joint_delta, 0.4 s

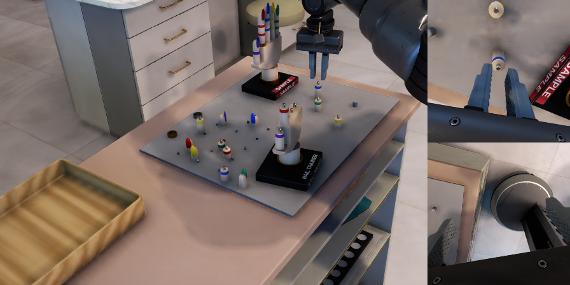R joints 132 34 -110 131 -70 29 -131, 400 -220 260, 0 0 -100, -68 -73 0, 110. L joints 103 -6 -125 64 -62 27 107, 606 31 82, 0 0 -100, 83 56 0, 18. Torso joints 742. Camera -331 851 708, 74 -38 -56, -51 -86 -8

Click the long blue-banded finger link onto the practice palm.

L492501499500504492500500
